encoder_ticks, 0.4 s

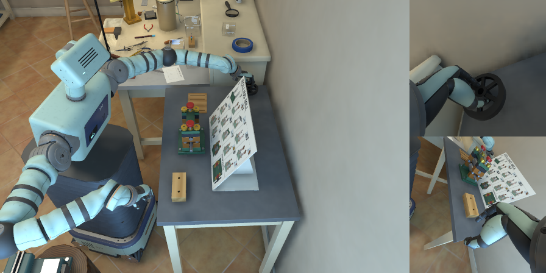R joints 40 99 -24 134 119 -55 4, 403 -235 137, 0 0 -100, 51 86 0, 27, tips 12 12 105, 13 67 105, 5 37 62. L joints 52 72 -33 63 69 -54 67, 659 568 56, 25 -10 -96, -75 -65 -12, 13, tips 13 -21 104, 13 -56 105, 6 -37 54. Torso joints 163. Base. Camera 746 -714 1113, -16 64 -75, 97 25 0
2502,3179,1776,3573,3400,1418,2091,27,12,12,105,13,67,105,5,37,62,2634,2865,1671,2760,2834,1433,2808,13,13,-21,104,13,-56,105,6,-37,54,163,0,0,2048

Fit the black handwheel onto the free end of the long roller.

2502,3174,1773,3569,3398,1414,2090,27,12,11,105,13,67,105,5,37,63,2522,2997,1702,2940,2874,1425,2906,0,15,-43,97,16,-34,97,6,-37,53,164,0,0,2048
